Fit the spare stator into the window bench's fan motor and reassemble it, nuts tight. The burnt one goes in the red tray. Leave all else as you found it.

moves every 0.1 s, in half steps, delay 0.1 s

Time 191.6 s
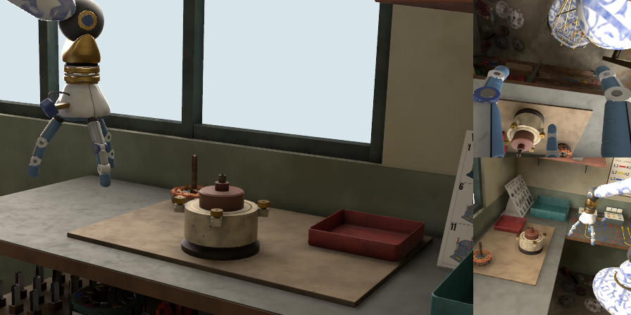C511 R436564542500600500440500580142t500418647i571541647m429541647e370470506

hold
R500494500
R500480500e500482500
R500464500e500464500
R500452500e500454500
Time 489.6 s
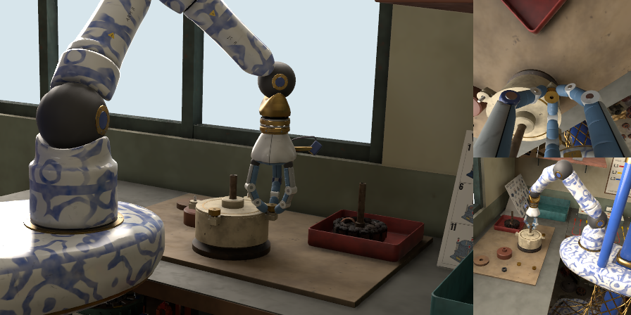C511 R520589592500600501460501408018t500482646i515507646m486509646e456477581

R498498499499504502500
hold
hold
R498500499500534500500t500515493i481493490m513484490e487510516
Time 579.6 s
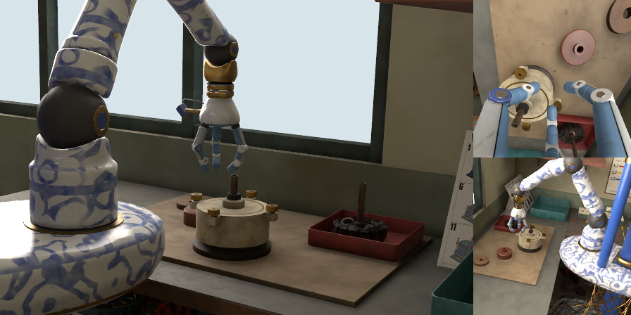C511 R490578629500600499579501561044t500470647i526515646m474515646e453472575

R468554578503498499500e493550562
R475556562503498499500e492548555
R482554545
R490546526
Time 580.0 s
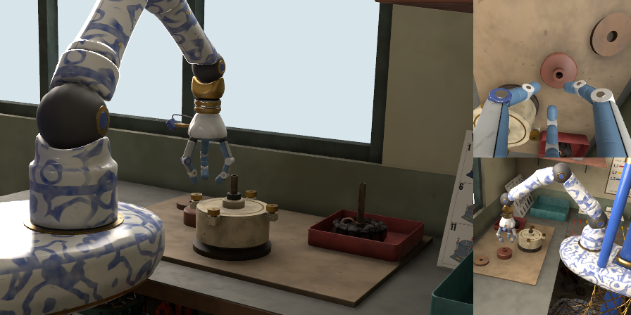C511 R484590644500600499579501562044t500470647i526515646m474515646e452482587

R496534511
R498518504
hold
hold
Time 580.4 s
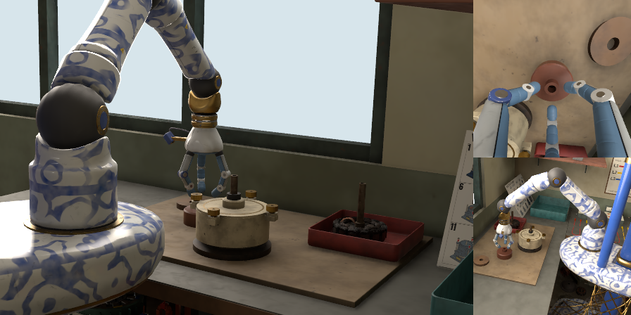C511 R483596647500600500578500562044t500470647i526515646m474515646e453485589

hold
R503508499
R504518500
R503528499
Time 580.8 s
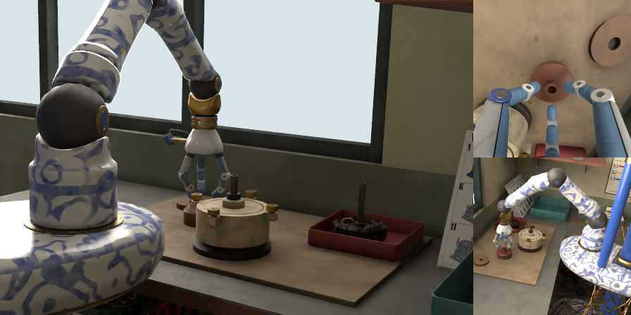C511 R484598647500600500578500562044t500470647i526515646m474515646e453486590

R501530498
R501526498
R500518500
R500508500
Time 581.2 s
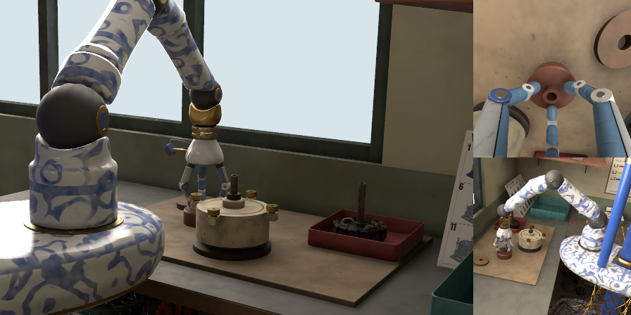C511 R484603646500600500578500562044t500470647i526515646m474515646e454488592

hold
hold
R500502500500498500500t500505500i496498500m504498500
hold
Rt500505500m504498500
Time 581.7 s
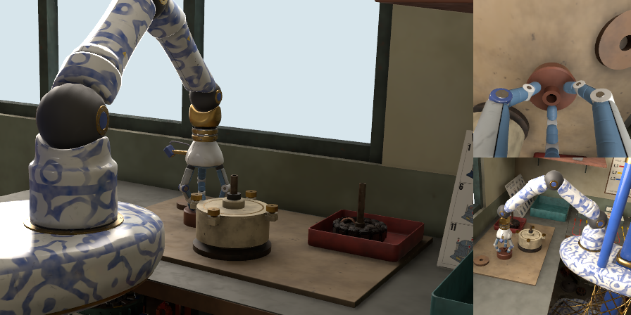C511 R484603646500600500578500563039t500473647i524514646m476514646e454489592

R500500500500502500500t500505500i496498500m504498500
Rt500505500m504498500
Rt500505500i496498500m504498500
Rt500505500i496498500m504498500
